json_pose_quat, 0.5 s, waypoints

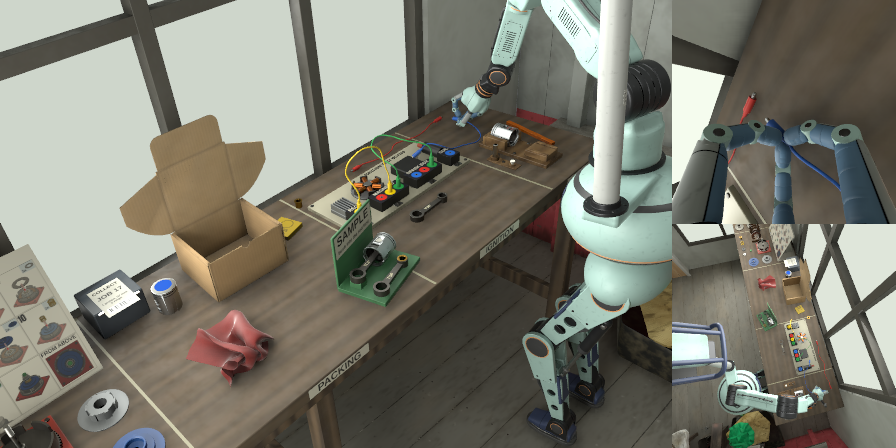R 571 -183 24, 59 -3 -81, -81 2 -59, 6, tips 0 -11 131, 9 4 132, -10 5 132. Base. Camera -496 1326 947, 62 -53 -58, -70 -70 -11
{"arm": {"position": [0.571, -0.183, 0.024], "rotation": [0.211, -0.661, 0.684, -0.227], "gripper": 0.006, "thumb": [0.000, -0.011, 0.131], "index": [0.009, 0.004, 0.132], "middle": [-0.010, 0.005, 0.132]}, "base": [0.000, 0.000, 0.000]}

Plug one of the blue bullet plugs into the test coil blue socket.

{"arm": {"position": [0.570, -0.183, 0.046], "rotation": [0.210, -0.661, 0.684, -0.226], "gripper": 0.000, "thumb": [0.000, -0.010, 0.130], "index": [0.002, 0.001, 0.128], "middle": [-0.004, 0.003, 0.129]}}
